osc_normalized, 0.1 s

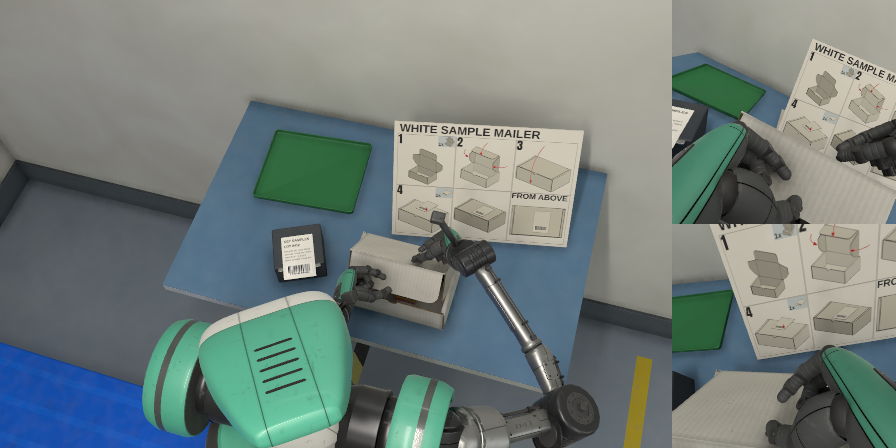R 485 -91 185, -14 69 -71, 92 -18 -36, 10, tips 15 29 125, 15 65 126, 7 43 74, -10 40 66, -21 39 60. L 404 -29 167, 48 -68 -56, -82 -58 0, 8, tips 15 -30 124, 16 -63 125, 7 -43 74, -10 -40 66, -21 -39 59. Base. Camera -325 -298 1716, 47 23 -85, 29 -95 -10

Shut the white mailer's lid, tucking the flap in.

[-0.022, 0.001, -0.019, 0.001, -0.026, -0.001, 0.77, 0.000, 0.000, 0.000, 0.000, 0.000, 0.000, 0.000, 0.000, 0.000, 0.000, 0.000, 0.000, 0.000, 0.000, 0.000, 0.004, -0.001, -0.050, 0.000, 0.000, 0.000, 0.81, 0.000, 0.000, 0.000, 0.000, 0.000, 0.000, 0.000, 0.000, 0.000, 0.000, 0.000, 0.000, 0.000, 0.000, 0.000, 0.000, 0.000, 0.000]
